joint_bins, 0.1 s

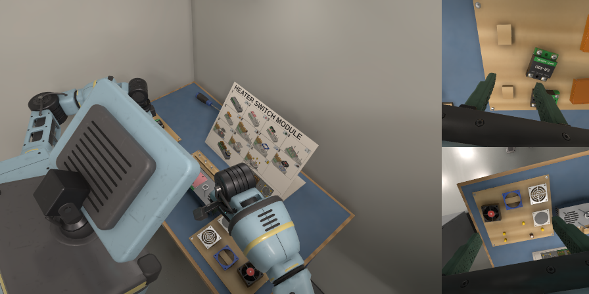R joints 141 39 -90 114 -65 96 -103, 407 -145 238, 0 0 -100, 0 100 0, 110. L joints 105 72 -76 101 88 -94 14, 475 439 78, 1 0 -100, 25 97 0, 60. Torso joints 415. Base. Camera 146 -379 973, 44 48 -76, 77 -64 4

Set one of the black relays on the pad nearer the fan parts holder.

128 128 128 128 128 128 128 255 125 132 128 123 127 131 115 138 128 128 128 128
